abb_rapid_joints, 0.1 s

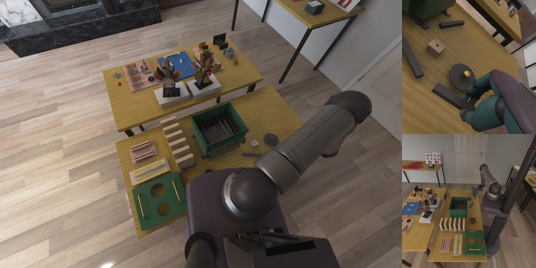R joints 61 79 -15 79 -102 -52 31, 317 -410 74, -1 -1 -100, 95 31 -2, 10, tips 15 35 124, 23 60 125, 6 60 125, -10 40 60, -21 39 54. Torso joints 835. Base. Camera 5 141 981, 46 -6 -88, -14 -99 0
MoveAbsJ [60.7,79.0,-14.8,78.8,-101.8,-51.5,31.4], vmax, fine, tool0;
g_MoveTo 10.2;
Set_thumb [15.0,34.8,124.1];
Set_index [23.2,60.2,125.4];
Set_middle [5.7,59.8,125.0];
Set_ring [-9.6,39.8,59.6];
Set_little [-21.1,39.4,54.4];
Set_torso [834.6];
Set_base [0.0,0.0,0.0];

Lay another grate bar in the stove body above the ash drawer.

MoveAbsJ [54.4,68.5,-17.2,87.7,-108.3,-54.0,31.0], vmax, fine, tool0;
g_MoveTo 0.0;
Set_thumb [16.8,53.9,116.7];
Set_index [21.7,50.3,122.1];
Set_middle [5.3,50.4,120.5];
Set_ring [-9.6,40.9,57.3];
Set_little [-21.1,40.5,53.0];
Set_base [-0.1,0.0,0.0];
